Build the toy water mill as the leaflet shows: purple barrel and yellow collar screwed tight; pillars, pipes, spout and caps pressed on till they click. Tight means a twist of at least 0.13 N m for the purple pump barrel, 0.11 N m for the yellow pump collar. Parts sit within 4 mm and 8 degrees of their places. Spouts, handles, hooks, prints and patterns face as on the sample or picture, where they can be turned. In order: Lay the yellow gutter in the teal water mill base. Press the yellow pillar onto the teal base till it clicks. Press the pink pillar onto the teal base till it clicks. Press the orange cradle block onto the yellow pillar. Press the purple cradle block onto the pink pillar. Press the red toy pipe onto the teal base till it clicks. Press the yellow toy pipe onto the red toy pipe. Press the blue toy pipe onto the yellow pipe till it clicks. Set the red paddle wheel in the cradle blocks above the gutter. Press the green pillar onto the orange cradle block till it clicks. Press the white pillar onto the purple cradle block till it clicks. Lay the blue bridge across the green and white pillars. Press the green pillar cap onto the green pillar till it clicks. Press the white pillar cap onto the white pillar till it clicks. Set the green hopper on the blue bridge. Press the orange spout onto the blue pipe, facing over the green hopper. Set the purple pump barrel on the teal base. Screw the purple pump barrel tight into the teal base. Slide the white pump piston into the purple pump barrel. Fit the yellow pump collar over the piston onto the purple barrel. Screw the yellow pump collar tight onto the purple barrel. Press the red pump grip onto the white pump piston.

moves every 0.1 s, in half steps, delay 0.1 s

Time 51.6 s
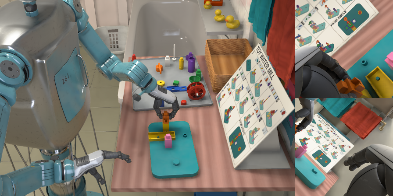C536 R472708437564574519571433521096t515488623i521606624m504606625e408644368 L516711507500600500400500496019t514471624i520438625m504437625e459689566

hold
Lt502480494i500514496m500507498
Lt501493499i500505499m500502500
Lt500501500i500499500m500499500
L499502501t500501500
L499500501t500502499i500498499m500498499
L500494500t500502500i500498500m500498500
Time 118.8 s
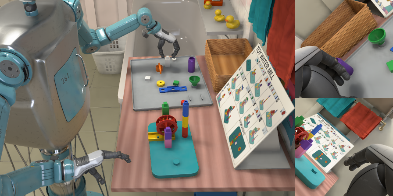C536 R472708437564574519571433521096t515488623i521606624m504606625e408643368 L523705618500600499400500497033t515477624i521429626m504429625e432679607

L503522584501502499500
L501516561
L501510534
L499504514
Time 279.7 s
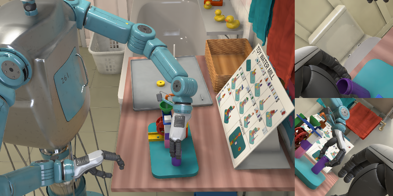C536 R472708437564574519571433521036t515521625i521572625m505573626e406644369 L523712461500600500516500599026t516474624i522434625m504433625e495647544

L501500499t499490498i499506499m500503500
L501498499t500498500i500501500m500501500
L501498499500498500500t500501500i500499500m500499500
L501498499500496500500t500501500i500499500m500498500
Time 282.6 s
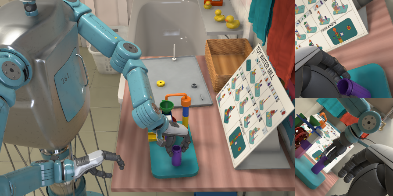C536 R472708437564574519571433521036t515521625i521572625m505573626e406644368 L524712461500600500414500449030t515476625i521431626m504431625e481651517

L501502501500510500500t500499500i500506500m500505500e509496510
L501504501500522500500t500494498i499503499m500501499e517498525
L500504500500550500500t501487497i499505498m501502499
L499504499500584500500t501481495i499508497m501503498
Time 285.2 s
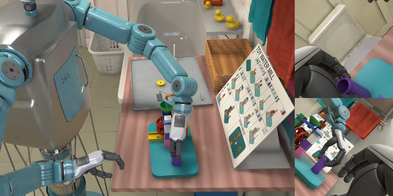C536 R472708437564574519571433521036t515521625i521572625m505573626e406644368 L523712461500600500515500599030t517476625i522431625m504431625e495648545

L500500500500482500500t499505500i500495500m500496500
L501500499500456500500t499505499
L500500500500436500500t499503500
L496500498500430500500t499501500e503504527
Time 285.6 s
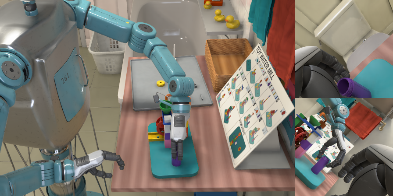C536 R472708437564574519571433521036t515521625i521572625m505573626e406644368 L523712461500600501499499600038t516480625i522427625m504427625e496646548

L497500497500426500500e488540519
L501500499500420500500
L504498499499410499500
L504498499499402499500
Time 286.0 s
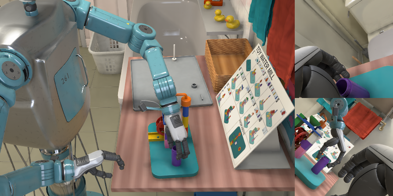C536 R472708437564574519571433521036t515521625i521572625m505573626e406644368 L523712461499600501448499586040t515481625i522426625m504426625e495651551

L503500497499398499500
L503500497500398500500
L503502500501398499500e469508415
L501502501501398499500e473486404
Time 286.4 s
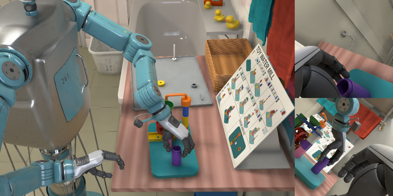C536 R472708437564574519571433521036t515521625i521572625m505573626e406644368 L523712461499600499402499522040t515481625i522426625m504426625e488658537

L503500500501398499500
L500500500503402500500e458468393
L499502501503434500500
L501498501
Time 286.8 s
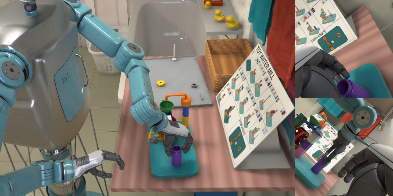C536 R472708437564574519571433521036t515521625i521572625m505573626e406644368 L524712461500600500411500454040t515481625i522426625m504426625e481652518

L500500503500494500500
hold
L499500499
L499500499500502500500t500494500i499505500m500505500
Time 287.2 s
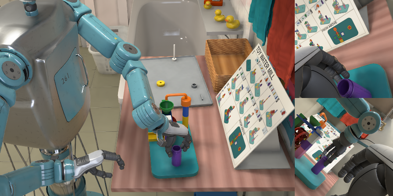C536 R472708437564574519571433521036t515521625i521572625m505573626e406644368 L524712461500600500415500448040t515481625i522426625m504426625e481652517

hold
L500500500500502500500t500494500i500505500m500505500
L500500500500502500500t500495500i500505500m500505500
L500502500500508500500t499500500i500505500m500505500
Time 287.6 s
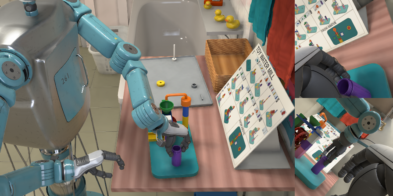C536 R472708437564574519571433521036t515521625i521572625m505573626e406644368 L524712461500600500414500449030t515476625i521431625m504431625e481652518

L501504501500520500500t500498500i500501500m500501500
L500504500500546500500t500491498i500504499m500501499e530502548
L500504500500582500500t501484496i500507498m500502499
L500504500500606500500t501482495i500509497m501504498
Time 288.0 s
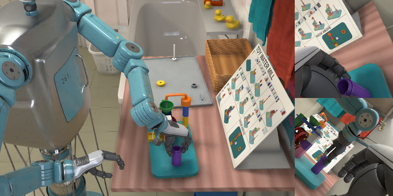C536 R472708437564574519571433521036t515521625i521572625m505573626e406644368 L524712461500600500404500471028t515475625i521433625m504433625e487653528

L500502500501616501500t501482495i499510497m501506498e547486606
L501502501501618501500
L500502503500618503500t501483496i499509498
L500502503499610501500m500505499e524468559
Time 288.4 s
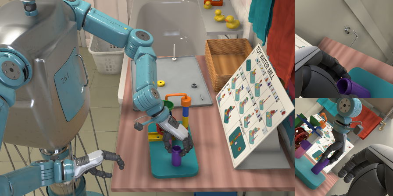C536 R472708437564574519571433521036t515521625i521572625m505573626e406644368 L523712461500600501414499551026t516474624i521434625m504433625e495649547

L500502503499594501500
L500502503499580501500
L501502501499574501500e506480497
L503502500500570500500
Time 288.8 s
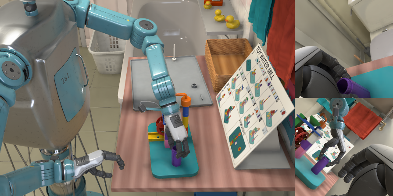C536 R472708437564574519571433521036t515521625i521572625m505573626e406644368 L523712461500600501458499591026t516474624i521433625m504433625e497645551

L503502500500568500500
L503502500500568500500
L501502499499550501500
hold
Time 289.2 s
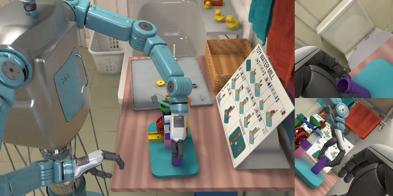C536 R472708437564574519571433521036t515521625i521572625m505573626e406644368 L523712461500600501511499599026t517474625i521433625m504433625e495647545

hold
Lt498483495
hold
Lt499489497i500507498m500503499
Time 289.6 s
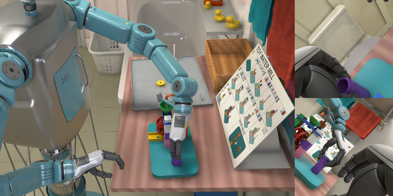C536 R472708437564574519571433521036t515521625i521572625m505573626e406644368 L523712461500600500516500599026t517474625i521433625m504433625e495647544

L501500499t500497500i500501500m500501500
L501498499500498500500t501500500i500499500m500499500
Lt500501500i500498500m500498500
L500500500500496500500t500501500i500498500m500498500
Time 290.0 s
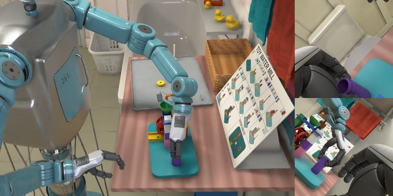C536 R472708437564574519571433521036t515521625i521572625m505573626e406644368 L523712461500600500515500599028t517476625i521432626m503433625e495647544

L499500499500494500500t500502500i500497500m500497500
L500500500500484500500t499505500i500494500m500494500
L501500499501462499500t499505499i500495500
L500500500501442499500t499503499
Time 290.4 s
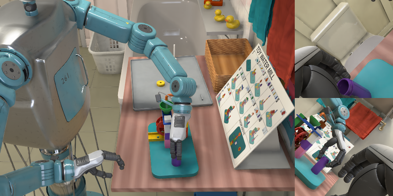C536 R472708437564574519571433521036t515521625i521572625m505573626e406644368 L523712461500600501506499600037t517479625i521427626m503428625e496646547

L497500500500434500500m501499500e508488527
L497500500499430501500e496520520
L500500497499426501500t499499500
L503500497499418499500
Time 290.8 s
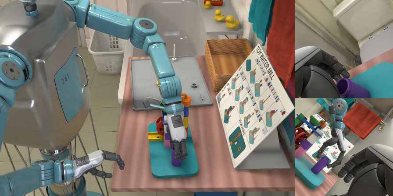C536 R472708437564574519571433521036t515521625i521572625m505573626e406644368 L522712461499600501459499591041t516481624i521425626m504426625e496647551

L503500497499408499500
L504498499499400499500
L504498499500396500500
L503500500501396499500
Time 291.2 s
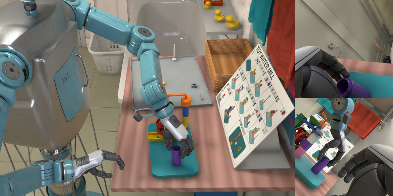C536 R472708437564574519571433521036t515521625i521572625m505573626e406644368 L523712461499600500416500554040t515481624i521425626m504426625e493652547

L501502499501398499500
L500500500501398499500e457502401
L500502500503398500500e455478393
L499502501503420500500
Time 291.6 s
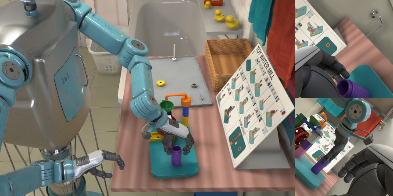C536 R472708437564574519571433521036t515521625i521572625m505573626e406644368 L524712461500600500403500474040t515481624i521425626m504426625e483654523

L499498501501458499500
hold
L501500501
hold
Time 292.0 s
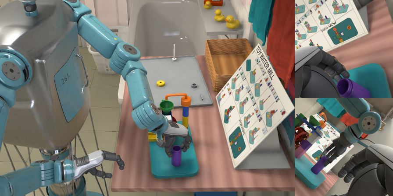C536 R472708437564574519571433521036t515521625i521572625m505573626e406644368 L524712461500600500415500448040t515481624i521425626m504426625e480652517

Lt500498500i500503500m500503500
Lt500496500i500506500m500505500
L500500500499502501500t500496500
Lt500496500i500506500m500505500
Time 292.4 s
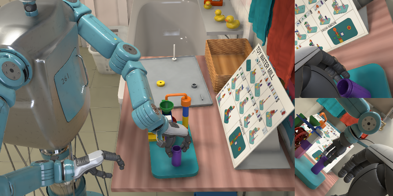C536 R472708437564574519571433521036t515521625i521572625m505573626e406644368 L524712461500600501414500448036t515479624i521428626m504428625e480652517

L500502500500504500500t500497500i500506500m500505500
L500502500500516500500t500501500i500503500m500505500
L500504500500530500500t500498499i499503499m500500499e521502535
L500504500500552500500t500491498i499506498m500501499
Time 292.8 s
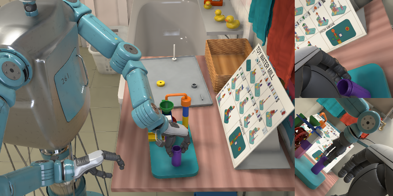C536 R472708437564574519571433521036t515521625i521572625m505573626e406644368 L524712461500600500412500453029t515477624i522433626m504433626e481653519

L499504499500570500500t501486497i499508498m500502499
L499502501500580500500t501486497i500508498m500503499
L499502501500580500500t501485497i500509498m500504499e536490576
L499502501501580501500i500509497
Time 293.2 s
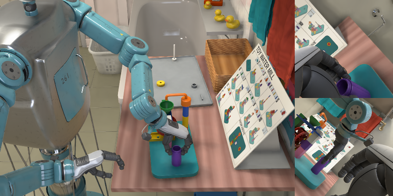C536 R472708437564574519571433521036t515521625i521572625m505573626e406644368 L523712461501600500400501505027t516475624i521434625m504433625e490653536

L501502501500580503500i499510497m500505499
L501502501499572501500
L501502501499558501500
L500502500500534500500
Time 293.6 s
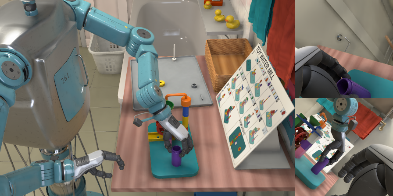C536 R472708437564574519571433521036t515521625i521572625m505573626e406644368 L523712461500600500414500551026t517475624i521434625m504434625e494651545

L500500500500514500500t497486496
hold
hold
L501502501500522500500e508486509
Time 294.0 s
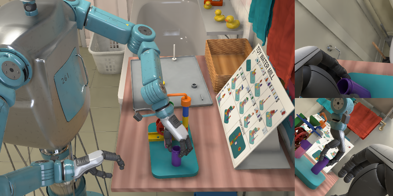C536 R472708437564574519571433521036t515521625i521572625m505573626e406644368 L523712461500600500423500564026t518475624i521434625m504434625e495650548

L499502501500548500500t496486496
L499502501501566501500
L500502503501572501500
L500502503500570500500t494486496
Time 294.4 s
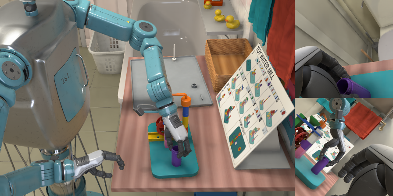C536 R472708437564574519571433521036t515521625i521572625m505573626e406644368 L523713461500600501450499587026t519474624i520434625m503434625e497645551

L503502503500562500500
L503500503500540500500t490488497i501511497
hold
L504500502500504500500t488489497i500509498m501505498
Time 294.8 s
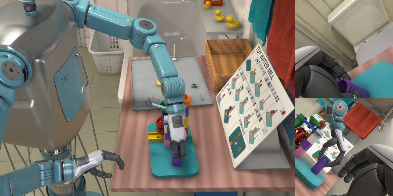C536 R472708437564574519571433521036t515521625i521572625m505573626e406644368 L522713461500600500482500598023t522472623i521435625m503433625e497645550

Li500503499m501508497
L501500501
Lt496495499i500501500m501505499
L501500501500500500500t500499500i500501500m500501500
L501500501500498500500t500501500i500499500m500499500
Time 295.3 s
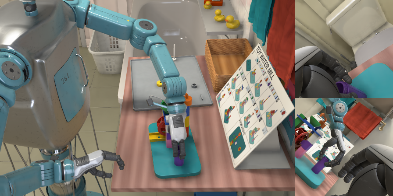C536 R472708437564574519571433521036t515521625i521572625m505573626e406644368 L523713461500600500484500599020t516471623i522440624m504432626e497645550

Lt500501500i500499500m500498500
L501500501500494500500t499502500i500498500m500498500
L504500502500486500500t499503500i500497500m500497500
L508500500500472500500t498508500i500489500m500495499
